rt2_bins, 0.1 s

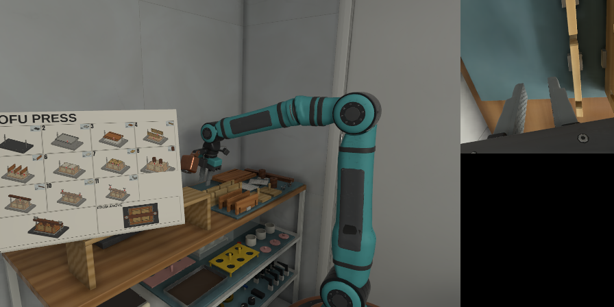R 653 147 86, 22 5 -97, -96 -18 -23, 27. Base. Camera -343 889 489, 73 -65 -22, -66 -75 1

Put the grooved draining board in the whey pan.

0 130 110 127 129 123 127 193 128 128 128
